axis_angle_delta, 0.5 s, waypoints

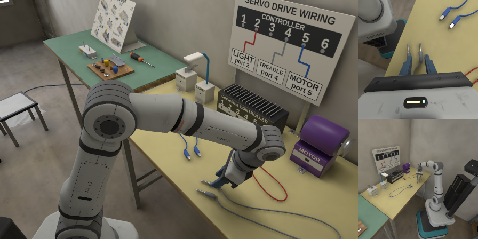R 251 -364 53, 11 47 -88, 98 -21 1, 32. Base. Camera -245 -354 681, 76 17 -63, 20 -98 -1

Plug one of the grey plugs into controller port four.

position: 0.9 0.4 -3.1; gripper: 2.5
base: 0.0 0.0 0.0
